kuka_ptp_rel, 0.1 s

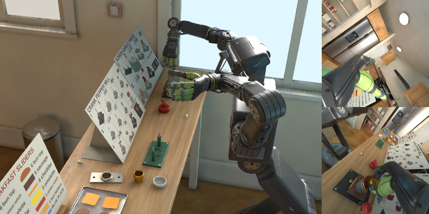R joints 123 71 -123 58 136 -102 -99, 407 -510 158, 0 1 -100, 3 100 1, 23, tips 15 28 125, 24 67 126, 7 66 126, -10 40 66, -22 39 60. L joints 9 146 53 140 -109 109 16, 321 251 536, 98 12 17, 13 -99 -9, 96, tips 15 12 123, 21 -106 124, 4 -106 125, -13 -107 122, -28 -104 102. Torso joints 396. Base. Camera 156 1522 1291, 13 -82 -56, -99 -16 1

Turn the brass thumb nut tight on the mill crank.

R: PTP_REL {A1 2.38, A2 3.92, A3 0.82, A4 5.12, A5 -3.04, A6 4.99, A7 10.03}
R: GRIP(6.6)
R: SET_thumb({thumb_x 0.8, thumb_y 6.4, thumb_z -1.7})
R: SET_index({index_x -0.4, index_y -3.1, index_z -1.0})
R: SET_middle({middle_x -0.2, middle_y -3.6, middle_z -1.4})
R: SET_ring({ring_x 0.0, ring_y 0.6, ring_z -2.0})
R: SET_little({little_x 0.8, little_y 0.3, little_z -1.7})
